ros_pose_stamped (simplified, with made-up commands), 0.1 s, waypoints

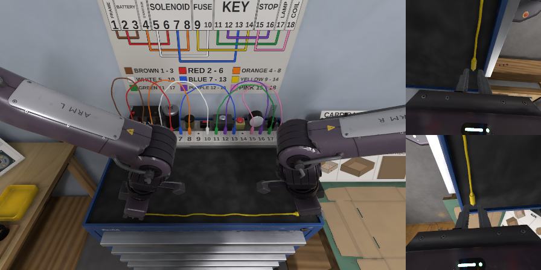R 379 -280 45, 0 -38 -93, 100 1 0, 18. L 375 191 45, 0 37 -93, -100 0 0, 18. Base. Head 0 46. Camera 137 0 585, 70 0 -72, 0 -100 0
right_pose: {position: {x: 0.3786, y: -0.2800, z: 0.0455}, orientation: {x: 0.691, y: 0.696, z: -0.136, w: 0.136}}
right_gripper: {position: 0.0180}
left_pose: {position: {x: 0.3751, y: 0.1914, z: 0.0446}, orientation: {x: -0.693, y: 0.695, z: 0.134, w: 0.135}}
left_gripper: {position: 0.0180}
base: {forward: 0.0000, left: 0.0000, turn_left: 0.000}
head: {pan: 0.002, tilt: 0.797}

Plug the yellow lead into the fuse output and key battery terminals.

right_pose: {position: {x: 0.3786, y: -0.2800, z: 0.0255}, orientation: {x: 0.694, y: 0.695, z: -0.133, w: 0.135}}
left_pose: {position: {x: 0.3751, y: 0.1914, z: 0.0296}, orientation: {x: -0.693, y: 0.695, z: 0.133, w: 0.135}}
base: {forward: -0.0004, left: -0.0004, turn_left: 0.000}
